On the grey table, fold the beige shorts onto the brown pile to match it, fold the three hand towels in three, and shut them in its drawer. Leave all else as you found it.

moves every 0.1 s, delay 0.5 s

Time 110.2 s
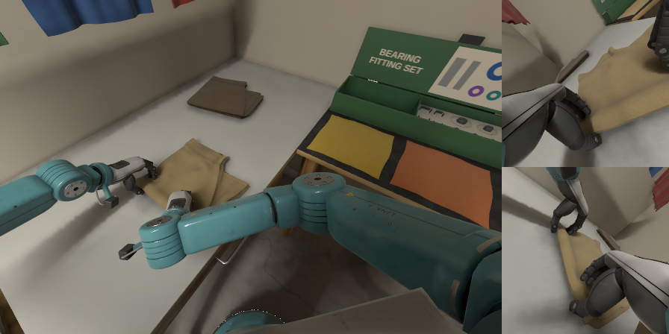C550 R455629314497599517486483598040t515516624i521571626m504571625e531583300 L419629343506598516465518408038t514484624i521432626m504431625e378566250 E488550

R501507502502501499500t500506500i500492499m500494500 L499506500501500499500t500494500i500508499m500506499
R501507501503500499500t500506500i500492499m500494499 L499506500502500499500t501493500i500508499m500506499
Rm500494500 Lt501493500m500505500
Rt501506500i500493500m500494500 Lt501493500i500507499m500505500
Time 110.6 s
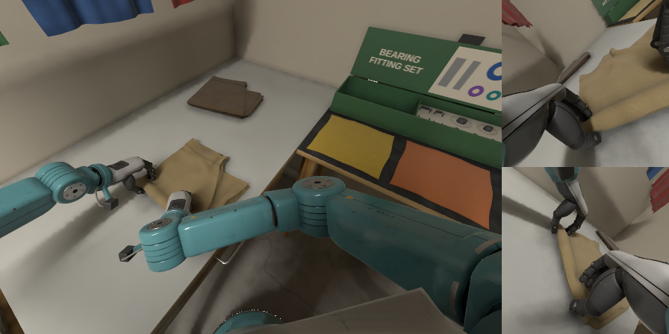C550 R455629314497598519486481597034t515517624i521567626m504567626e532586298 L419629343507598518465520409030t515482624i521437626m504436626e377567249 E488550

Rt501506500i500493500m500495500 L499506501t500493500i500506499m500505500
R502507502t501507500i500492499m500493499 Lt500492500i500507499m500506500
Rt500507500i500492499m500493499 Lt500496499m500506499
Rt500507500i500496499m500493499 Lt500497499m500507499
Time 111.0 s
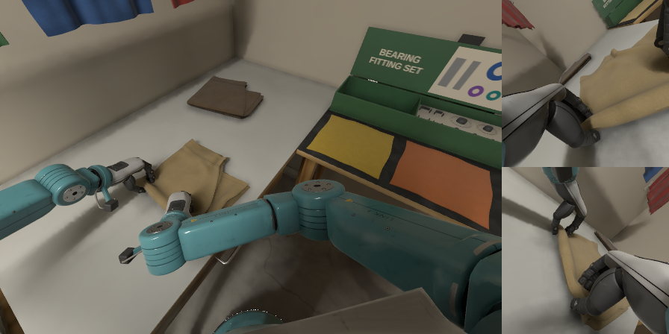C550 R455629314496598521486478597025t514521624i521561626m504561625e532586298 L419629343508597521465522409019t515478625i521445626m504442625e377567248 E488550

Rt500507500m500499499 Lt501486497i499507498m500504498
Rt500508500 Lt502472492i498515494m501508496
Rt500504499i499495499m500497499 Lt504461485i497522489m501511493
Rt501517495i498485495m500491497 Lt505462484i498522488m501512493
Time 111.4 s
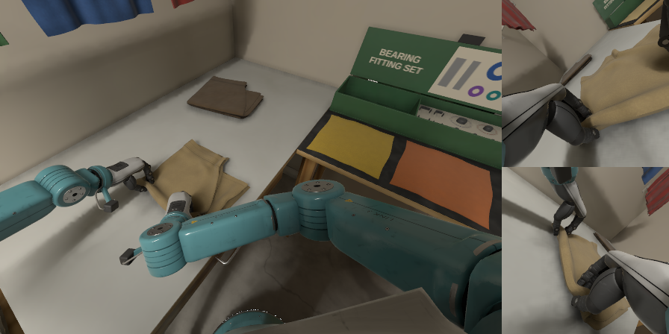C550 R455629315496597522486477596016t515525625i521557627m504556626e532586298 L419629343508597521465523409013t515475625i522449626m504446626e377567248 E488550

Rt503529488i498476490m501486494 Lt506463484
R501505500t504536483i497472486m501484492 L498505499i498523488
R502501499 L498502499m502511494
R502496500t504532485m500486493 L498497500t506464484i497524487m502512494
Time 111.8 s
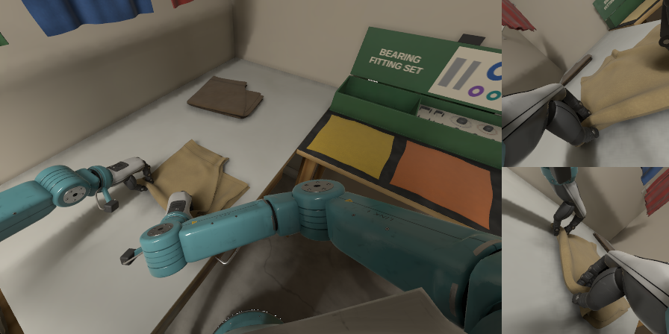C550 R455629315496597523486477596012t515530625i522557627m504556626e532586298 L419629343508597522465523409006t514471625i520452625m504448625e377567248 E488550

R502491500t503532485m499486493 L499491501
R502486500500500500500t503533485i496473487m499486493 L499486501
R502483500m500485493 L500482502t505463484m498513493
R501483500t503534484 L500482502
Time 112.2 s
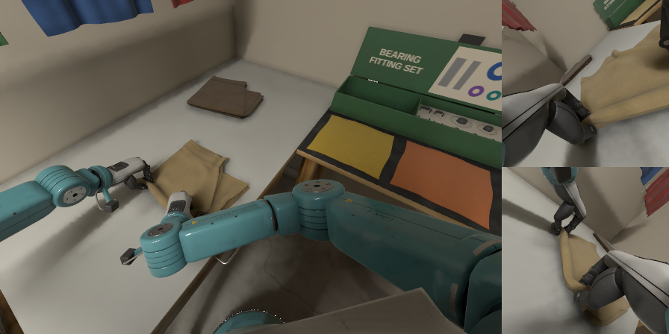C550 R455628315497597523486477596004t516534624i522553626m506554626e532586297 L420628343508597521465523409003t514469624i521452625m504449625e377567248 E488550

R501485500t503535484i496473486m502485493 L500483502
R501487499t503536483i496473486 L499486502m499514493
R501490500m504486493 L499489502
R501494500 L498493501
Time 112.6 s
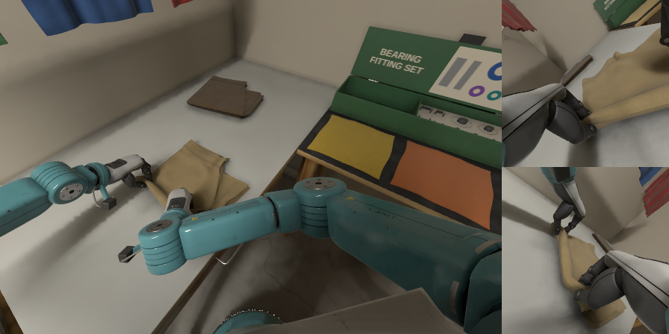C550 R456624315497597523486477596003t517534624i522553626m504552626e532584299 L420624342508597521465522409003t515469624i522452625m507449625e376565248 E488550

Rt503537483 L498496501t505462483m501514492
hold
hold
Ri496472486m502485492
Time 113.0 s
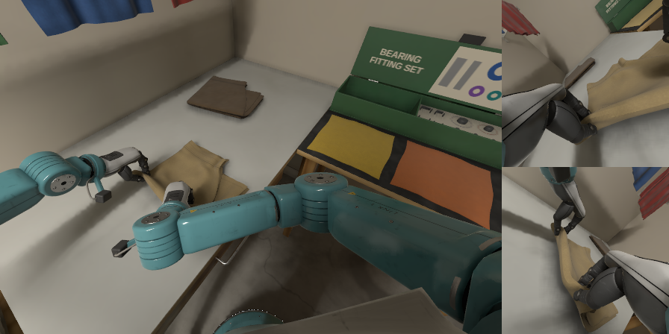C550 R457618315497597523486477596003t516533624i522552626m501550626e532583300 L420618343508597521465522409003t515468624i522451625m505449626e376563248 E488550

hold
R502497501 L499495502501499500500
R503492503501499500500 L501491505502499499500
R505487506503499500500e505492508 L503486507503499499500
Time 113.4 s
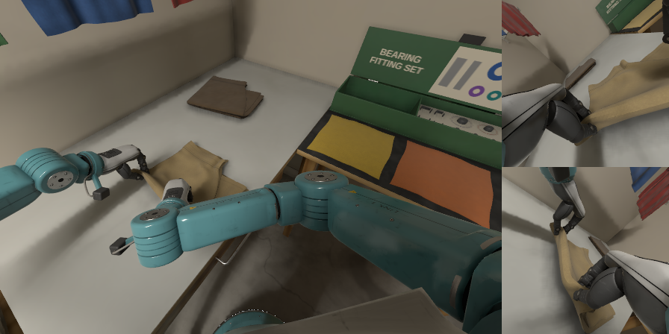C550 R457617316497597523487477596003t516533625i522552626m503551626e532583300 L420617343508598521465522409003t515468624i522451625m504450626e376563248 E488550

R507484508504499501500e506491510 L504482509504499499500
R509481510505499501500e508490510 L505479511505499499500
R510478512506499501500 L506476513506499498500
R510475514506499501500 L506474514507499498500
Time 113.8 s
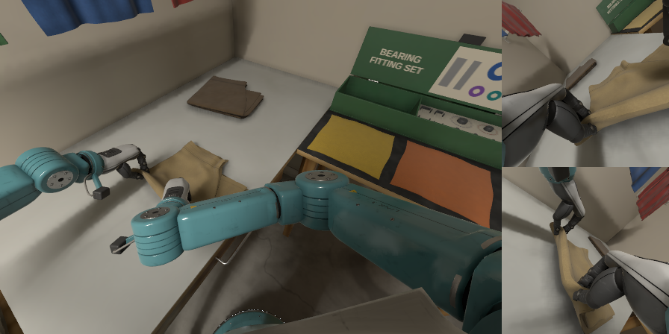C550 R457615317497597524486476596003t517533625i522551626m506550627e533582301 L421615344509597522466524409003t515468624i522451625m504450626e376563248 E488550

R510475514506499500500 L507474514507499498500
R510475515506499500500 L507473514506499498500
R510475515506499501500 L506473514506499498500
R511475516506499501500 L506474515507498498500
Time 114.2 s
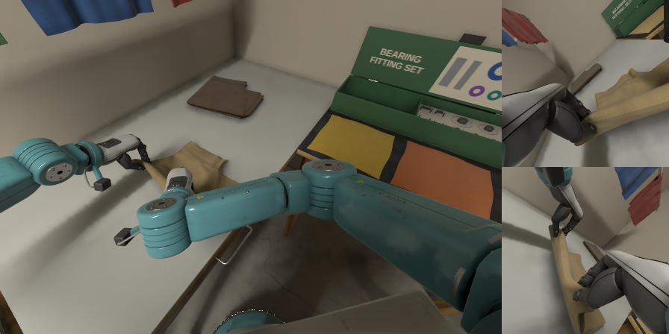C550 R460607321495595531485469594003t517533625i521551626m506551627e536578305 L424608348511595528467530410003t515468624i522451625m504449626e376562250 E488550

R511475515506499501500e513484511 L507474515507498498500
R510475515505498500500 L507474514506498498500
R510475516504498500500 L507473515506498498500
R510475516504499501500 L507474515506498498500e505495511
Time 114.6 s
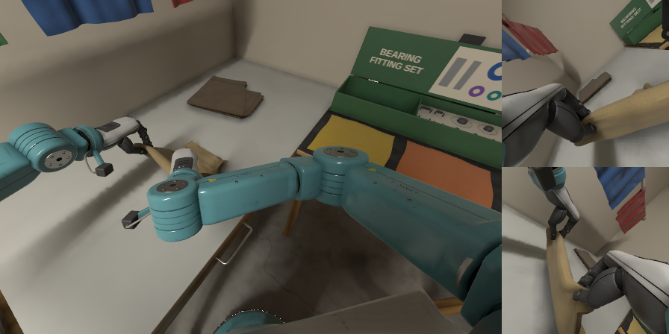C550 R465595329493592539485460590003t517533625i521550626m506551627e541573309 L428596355513592538469540413003t515468624i522451625m504449626e378562253 E488550

R510476516504499501500 L507474514506499498500
R510475517504498501500 L506475514506499499500
R509475517505498501500 L507475515506498499500
R509475517505499501500e514485506 L507476515506498498500
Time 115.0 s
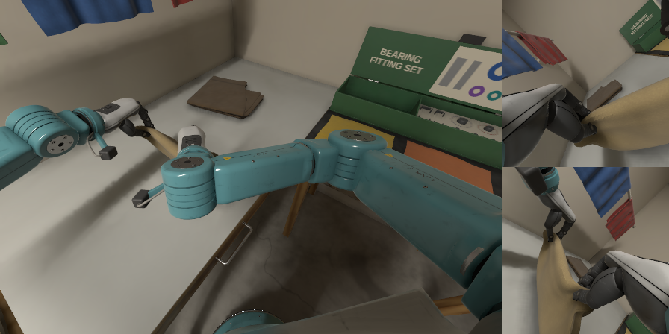C550 R469586335491589545483454587003t517533625i521550626m506551627e546567313 L431587360515588544473547416003t515468624i522451625m504449626e380561257 E488550

R509476516504499500500e514484506 L507476514506498498500
R509477516504498501500 L506478513505499498500
R508480515504498501500 L506480512505499499500
R507483512 L505482511505499499500
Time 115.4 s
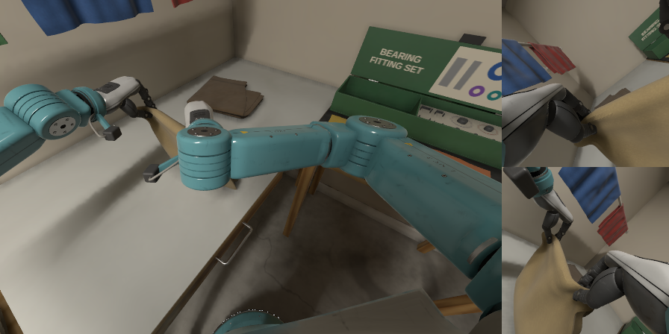C550 R473576342489586550482449584003t517533625i521550626m506551627e552562316 L434576367515584552475554419003t515468624i522451625m504449626e383560261 E488550

R505485510503499500500 L504485509504499499500
R504488508 L503489507503499499500
R504491506 L502492505
R502495503501500501500
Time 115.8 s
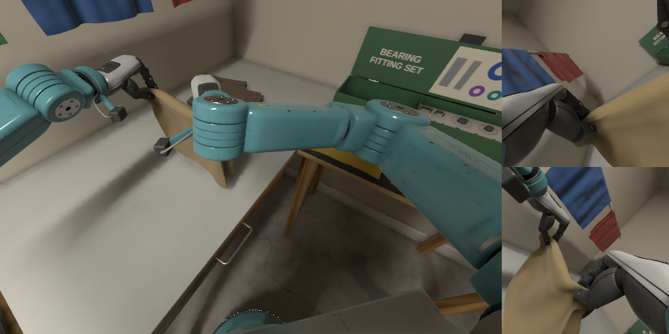C550 R476566349487583555481444581003t517533625i521550626m506551627e558557318 L437566373516580558478560423003t515467624i522451625m504449626e386559266 E488550

L500498501501500500500
hold
hold
hold
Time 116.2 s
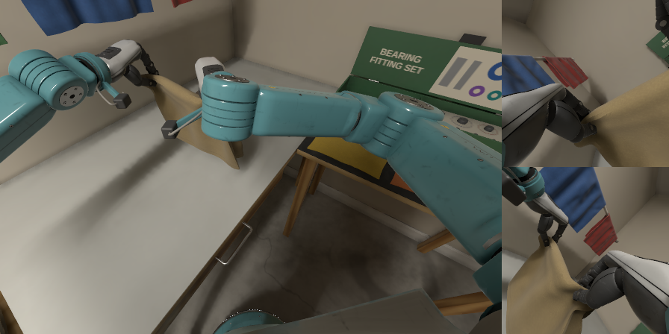C550 R478561353486581556480442579003t517533625i521550626m506551627e560554318 L438561376517577561480563425003t515467624i522451625m504449626e388558269 E488550

hold
hold
hold
hold
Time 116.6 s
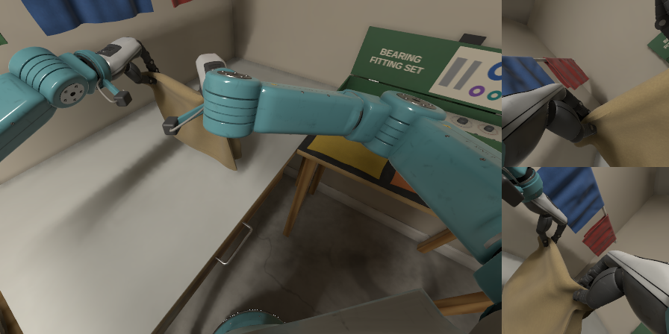C550 R478561354486581557481441579003t517533625i521550626m506551627e560554318 L438561377516577562480564426003t515467624i522451625m504449626e388558269 E488550

hold
hold
hold
hold
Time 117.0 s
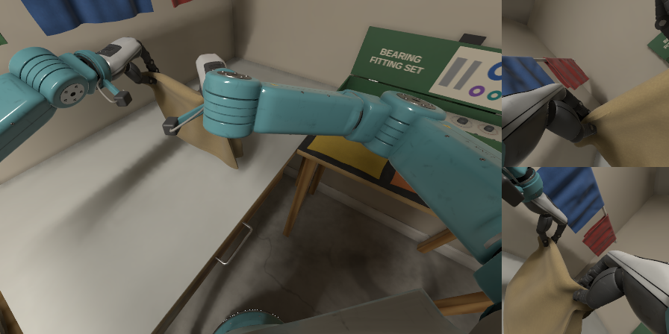C550 R478561354486581557481441579003t517533625i521550626m506551627e560554318 L438561377517577562480564426003t515467624i522451625m504449626e388558269 E488550

hold
hold
hold
hold
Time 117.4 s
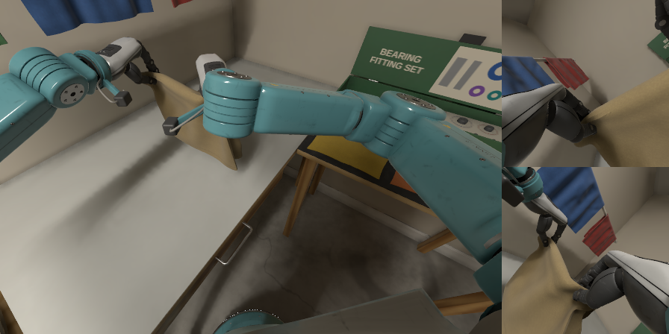C550 R478561354486581557481441579003t517533625i521550626m506551627e560554318 L438561377516577562480564426003t515467624i522451625m504449626e388558269 E488550

hold
hold
hold
hold
